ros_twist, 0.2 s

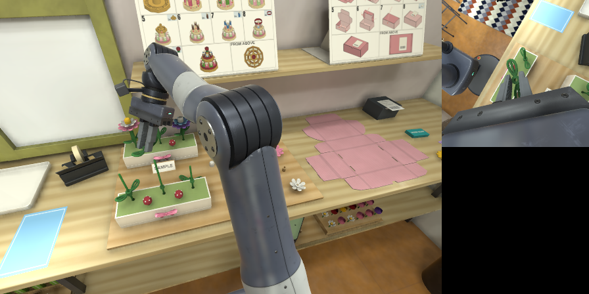R 490 228 261, -36 37 -86, 70 71 1, 17. Base. Head -14 41. Camera 23 134 634, 73 -18 -66, -24 -97 0

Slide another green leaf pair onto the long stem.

twist: {linear: {x: -0.077, y: -0.059, z: -0.032}, angular: {x: 0.04, y: 0.05, z: 0.03}}
gripper: {position: 0.011}
cmd_vel: {linear: {x: 0.000, y: 0.000}, angular: {z: 0.00}}
head: {pan: 0.00, tilt: 0.00}
